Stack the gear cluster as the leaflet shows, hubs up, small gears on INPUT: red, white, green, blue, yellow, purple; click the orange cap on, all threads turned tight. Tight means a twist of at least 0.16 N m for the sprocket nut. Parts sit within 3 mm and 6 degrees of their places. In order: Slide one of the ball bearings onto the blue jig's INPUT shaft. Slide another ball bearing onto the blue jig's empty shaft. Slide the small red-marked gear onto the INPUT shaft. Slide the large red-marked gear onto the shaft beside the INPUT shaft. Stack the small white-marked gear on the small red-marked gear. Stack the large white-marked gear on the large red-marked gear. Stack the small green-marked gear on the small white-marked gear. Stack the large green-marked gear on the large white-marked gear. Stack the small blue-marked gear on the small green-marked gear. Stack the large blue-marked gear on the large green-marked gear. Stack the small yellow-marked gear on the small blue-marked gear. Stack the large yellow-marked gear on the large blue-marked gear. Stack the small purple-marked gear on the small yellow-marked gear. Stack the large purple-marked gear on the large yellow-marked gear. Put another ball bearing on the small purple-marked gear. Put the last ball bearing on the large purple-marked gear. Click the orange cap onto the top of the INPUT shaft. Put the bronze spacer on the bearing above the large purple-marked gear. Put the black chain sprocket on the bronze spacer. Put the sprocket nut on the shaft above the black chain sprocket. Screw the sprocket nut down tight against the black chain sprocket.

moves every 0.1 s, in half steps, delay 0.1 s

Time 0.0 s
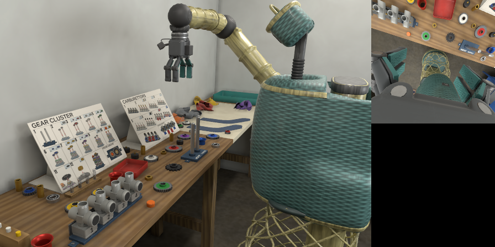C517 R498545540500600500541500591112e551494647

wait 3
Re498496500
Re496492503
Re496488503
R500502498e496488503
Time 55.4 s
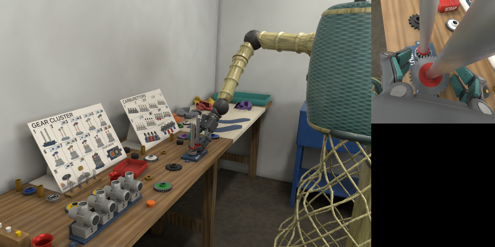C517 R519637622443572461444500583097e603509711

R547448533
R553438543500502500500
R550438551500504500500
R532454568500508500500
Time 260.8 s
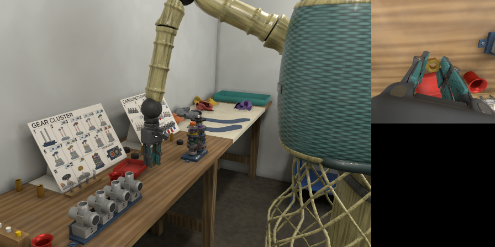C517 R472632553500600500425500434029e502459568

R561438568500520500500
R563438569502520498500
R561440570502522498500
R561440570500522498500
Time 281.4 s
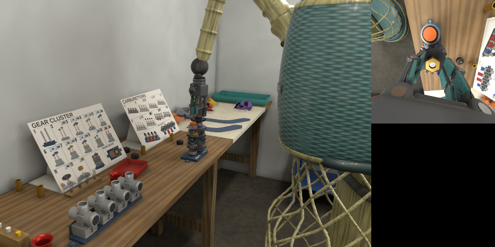C517 R520599622500600500419500558045e557426617

R502500500500390500500
R502500500500390500500
R500498500500390500500
R500498500502390500500
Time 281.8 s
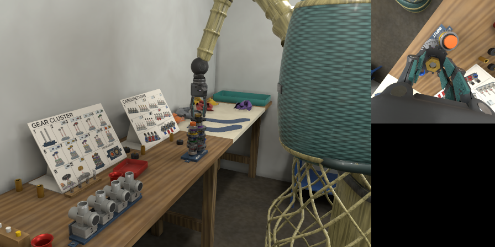C517 R520599622500600500402500478045e569431631

R500498498502390500500e553534557
R500500498500392500500
R500500498500392500500e552538551
R502500500500392500500
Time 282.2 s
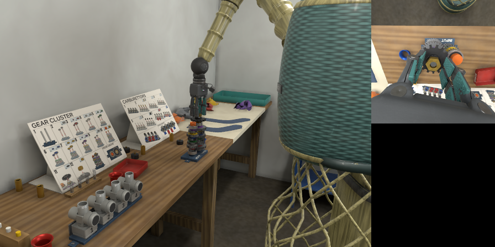C517 R520599622500600500450500413045e581439643

R502498498500392500500
R502498498500394500500
R500498498502394500500
R500500498502394500500
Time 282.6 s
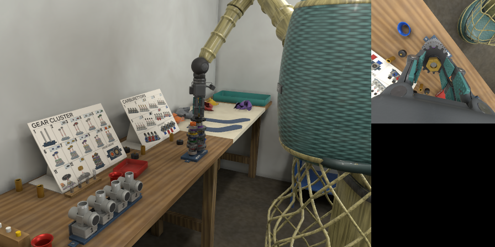C517 R520599622499600500528500404045e590446651

R500500498500396500500
R500500498500396498500
R500498500502398500500
R500498500500398500500
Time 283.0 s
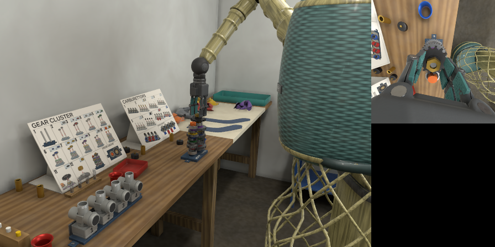C517 R520599622500600500588500452045e594452655

R502498498500400500500
R500500498500402500500
R500500498502414500500e480480487
R500500498500432500500e451446459
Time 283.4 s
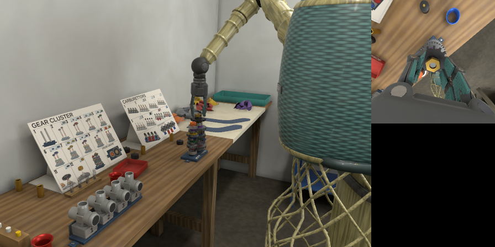C517 R520599622500600499597501524045e595453656

R499498496500462498500e460456466
R499498494500486500500
hold
R502498502500502500460
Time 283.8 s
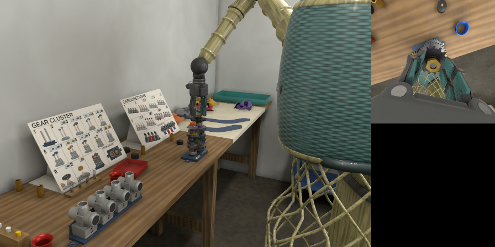C517 R520599621500600499588500547045e591448652

R500500502500502500460
R498500498500500500460
R502500498502500500490
R500500498502506500490
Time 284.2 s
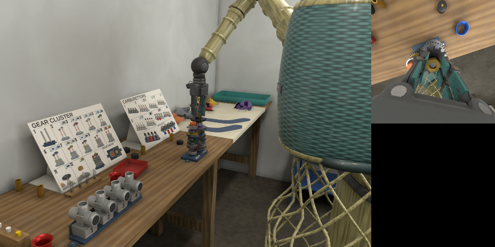C517 R520599622500600499588501547029e591447652

R500500498500540500490
R500500498500582500500
R500500498500602500500e465468469
R500500498500606500500
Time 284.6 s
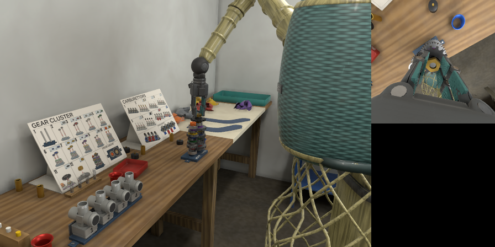C517 R520599622500600500600500508029e586443648

R500502498500608500500e458466460
R500502498498608500500e455464456
R498502498500606500500
R498502498500606500500
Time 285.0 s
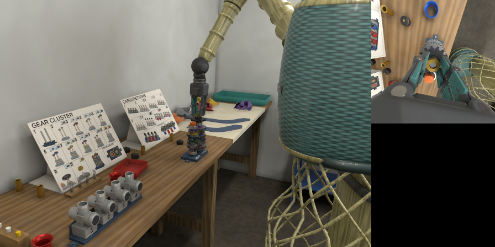C517 R521599622500600500575500434029e576435638

R498502498500608500500e440466440
R498502498500608500500
R498502498500606500500
R496502501500606500500e440478436
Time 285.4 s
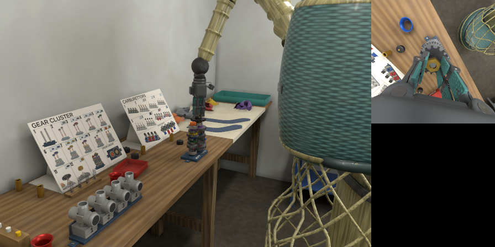C517 R521599622500600500504500400029e564429626

R496502501500608500500
R496502501500608500500
R496502501500606500500
R498502502502606500500
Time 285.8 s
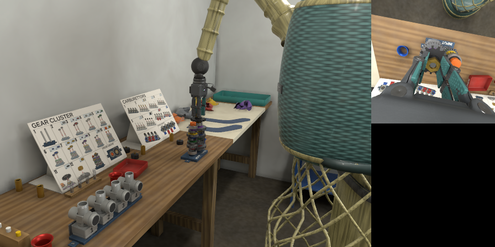C517 R521599621500600500431500428029e555426614

R498504502502608500500
R498504502500608500500
R498504502500604500500
R498504502502600500500e481500481
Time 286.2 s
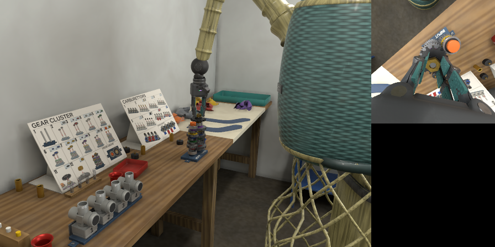C517 R520599621500600500400500499029e549425607

R498504502502598500500
R500504502500598500500
R500504502500598500500
R500504502500600500500
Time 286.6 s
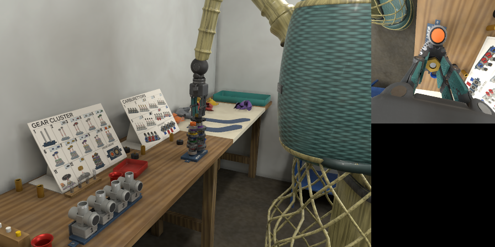C517 R520599621500600500426500567029e547425606

R500504502500602500500
R500504502500602500500
R500504502500586500500
R502504500500546500500
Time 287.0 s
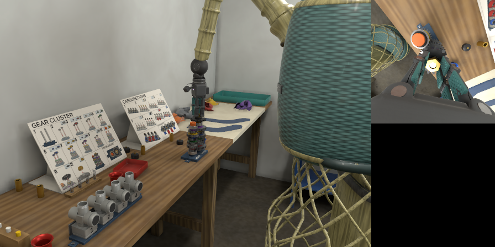C517 R520599622500600500491500600029e547425606

hold
R502504500500502500500
hold
hold
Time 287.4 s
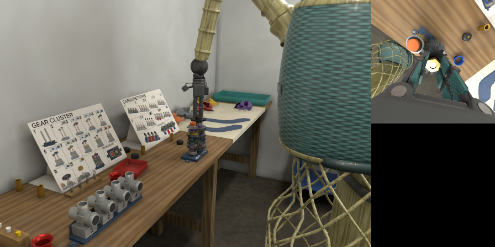C517 R520599622500600500504500600029e547425606

R502504500500498500516
hold
hold
hold
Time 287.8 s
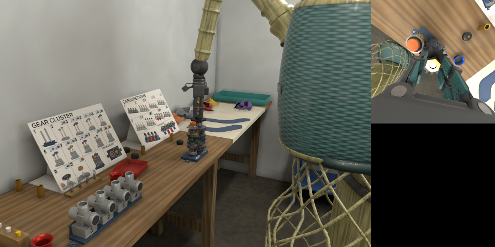C517 R520599622500600500504500600046e547425606

R500498498500484500500
R500498498500442500500
R500498500500408500500
R500498500500396500500
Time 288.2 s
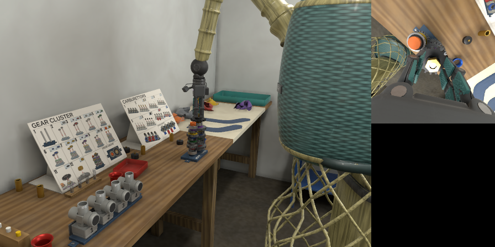C517 R520599622501600500475501597045e550425610

R500500500500396500500
R502500498500396500500
R500498498500396500500
R500498498500394500500
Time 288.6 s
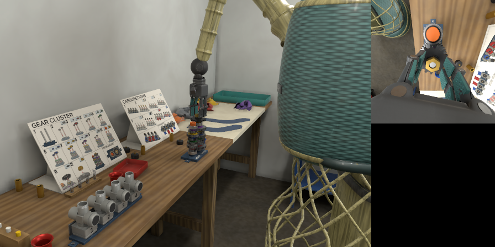C517 R520599622501600500414501550045e557427618

R502500500500396500500
R500500500500396500500
R500498500500396500500
R500498500500396500500e557528558
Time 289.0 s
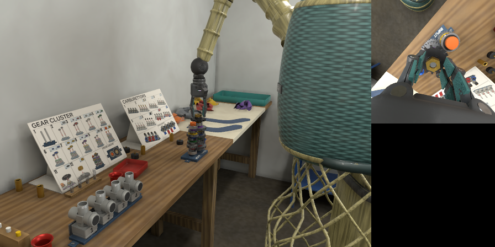C517 R520599622501600500404501473045e569432631

R502500498500396500500
R502500498500396500500
R500498498500394500500
R500498500500394500500
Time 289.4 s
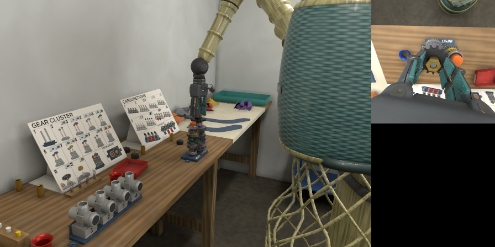C517 R520599622500600500451500413045e581440643

R500500500500396500500e536530535
R500500498500396500500
R499498496500394500500
R502498498500394500500
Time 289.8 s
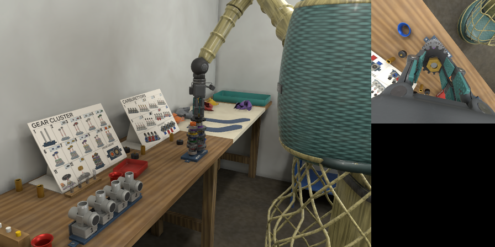C517 R520599622500600500528500404045e589446650

R502500500500402500500
R500500498500422500500
R498500498500446500500
R500498498500474500500
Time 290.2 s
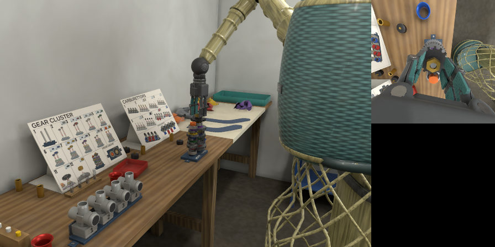C517 R520599622500600500581500441045e593451654

hold
hold
R500500498500500500460
R500500498500500500460
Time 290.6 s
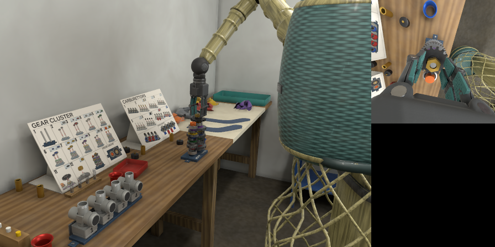C517 R520599622500600500585500447045e593451654

R500500498500500500460
hold
R498500500500516500500
R498500500500554500500
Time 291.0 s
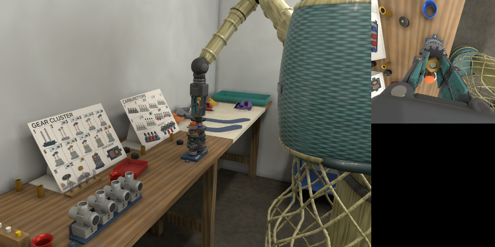C517 R520599622500600499584500446029e593451654

R498500500502588502500
R498500500502600500500
R498500500500602500500
R498500500500602502500
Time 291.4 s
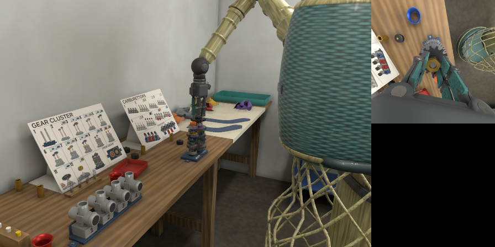C517 R521599622500600500536500407029e588446650

R498500500500602500500
R498500500500604500500
R498500500500604500500
R498500500500602500500
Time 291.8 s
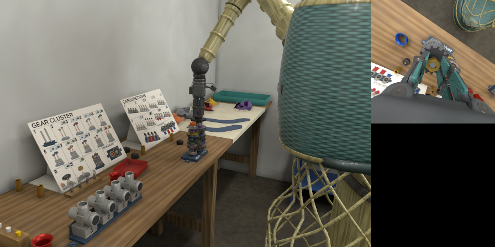C517 R521599622500600500461500408029e580439643

R498500500500602500500
R498502500500604500500
R498502500500604500500
R498502502500602500500
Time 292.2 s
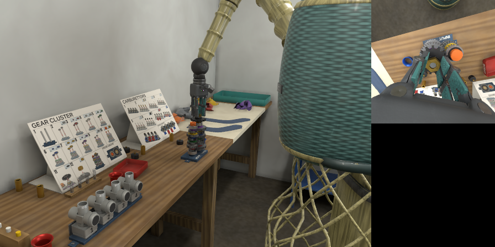C517 R521599621500600500408500460029e570432632

R498502502502602500500
R498502502502602500500
R498502502502604500500
R500502502502604500500
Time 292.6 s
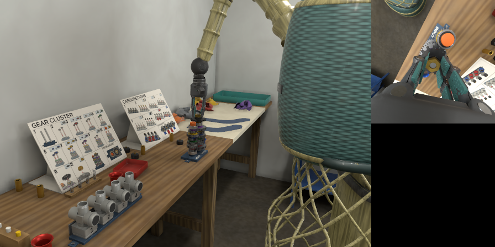C517 R520599621500600500406500534029e559427621

R500502502500602500500
R500502502500602500500
R500502502502602500500
R500502500500602500500
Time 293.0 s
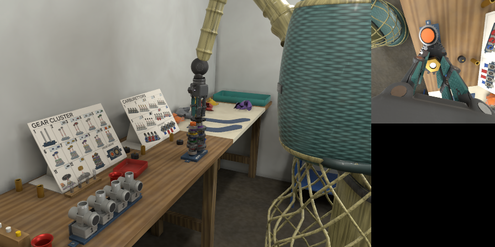C517 R520599622500600500455500589029e552425612

R500502500500588500500
R500502500500548498500
hold
R500502500500502500500
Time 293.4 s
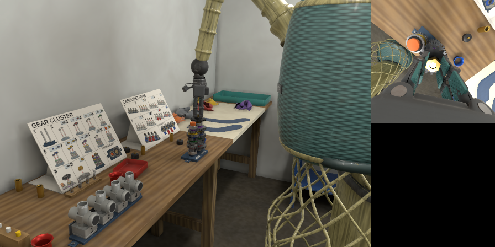C517 R520599622500600499503501600029e549425608

hold
hold
R500502500500500500516
hold
hold
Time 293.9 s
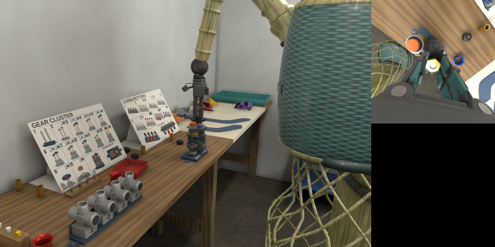C517 R520599622500600499504501600034e549425608

hold
R502500500500484500500
R502498498502444500500
R500498498500408500500
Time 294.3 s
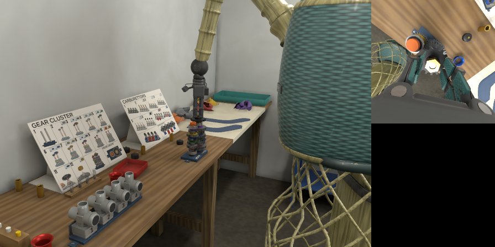C517 R520600622500600500493500600045e549425609

R500500498500396500500
R502500500500394500500e527506530
R500500500500394500500
R500498498500396500500
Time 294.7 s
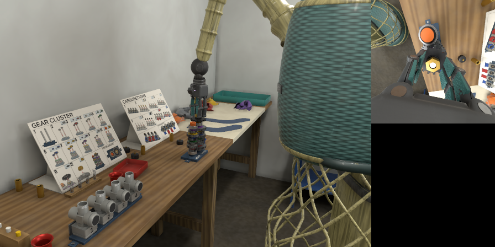C517 R520599622500600500425500566045e556427617

R502498498500396500500
R502498500500396500500
R500500500500396500500
R500500500502396500500
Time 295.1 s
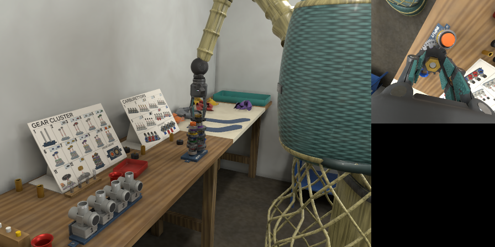C517 R520599622500600500400500493045e568431630

R500500498502396500500
R500498498500396500500e553532555
R502498500500396500500
R500498500500396500500
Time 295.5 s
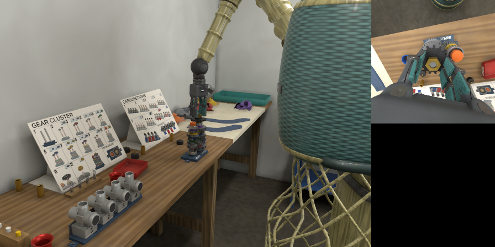C517 R520599622500600500435500424045e579438641

R500500498500396500500
R500500498500394500500
R502500498500394500500
R500498498500396500500
